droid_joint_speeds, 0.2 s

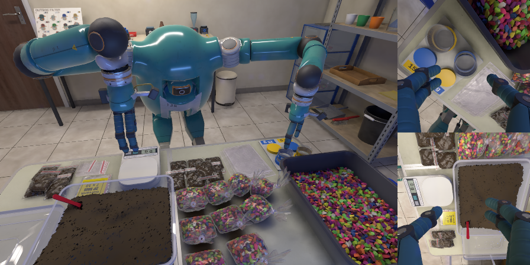R joints 126 69 -67 93 102 -104 60, 552 -196 266, 0 0 -100, 100 -8 0, 69, tips 0 -44 146, 12 42 147, -12 42 147. L joints 94 93 -60 111 -85 84 -7, 494 345 121, 1 0 -100, 66 -75 0, 74, tips 0 47 146, 12 -45 147, -12 -45 147. Torso joints 270. Base. Camera 1019 -131 576, -80 19 -56, 24 97 -1

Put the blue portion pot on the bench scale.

[-0.03, 0.03, -0.08, 0.08, -0.14, -0.06, 0.00, 0.58, 0.000, 0.049, 0.000, 0.000, -0.050, 0.000, 0.000, -0.050, 0.000, -0.04, -0.05, -0.02, 0.00, -0.06, -0.05, 0.03, 0.41, 0.000, 0.000, 0.000, 0.000, 0.000, 0.000, 0.000, 0.000, 0.000, 0.000, 0.000, 0.000, 0.00]
